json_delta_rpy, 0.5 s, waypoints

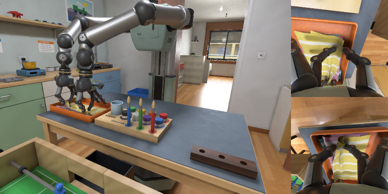R 637 -166 41, 9 2 -100, -98 -16 -10, 15, tips 0 -17 145, 23 102 130, 0 15 147, -23 97 134. L 639 29 50, 9 2 -100, 98 17 9, 15, tips 0 17 145, 23 -103 129, 0 -16 147, -23 -103 129. Base. Camera 1026 658 318, -77 -56 -29, -59 80 2

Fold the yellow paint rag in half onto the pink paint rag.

{"right": {"position": {"x": 3.7, "y": 1.5, "z": 1.2}, "rotation": {"roll": 0.9, "pitch": -3.7, "yaw": -0.1}, "grip": 0.11, "thumb": {"thumb_x": 0.0, "thumb_y": -0.6, "thumb_z": 0.2}, "index": {"index_x": 0.0, "index_y": 1.0, "index_z": -1.1}, "middle": {"middle_x": 0.0, "middle_y": -0.2, "middle_z": 0.0}, "ring": {"ring_x": 0.0, "ring_y": 4.4, "ring_z": -4.2}}, "left": {"position": {"x": 1.6, "y": 0.2, "z": 0.9}, "rotation": {"roll": 0.5, "pitch": -3.9, "yaw": 0.0}, "grip": 0.11, "thumb": {"thumb_x": 0.0, "thumb_y": 0.6, "thumb_z": 0.1}, "index": {"index_x": 0.0, "index_y": -0.4, "index_z": -0.1}, "middle": {"middle_x": 0.0, "middle_y": 0.1, "middle_z": -0.6}, "ring": {"ring_x": 0.0, "ring_y": 0.0, "ring_z": 0.1}}, "base": {"forward": 0.0, "left": 0.2, "turn_left": 0.0}}
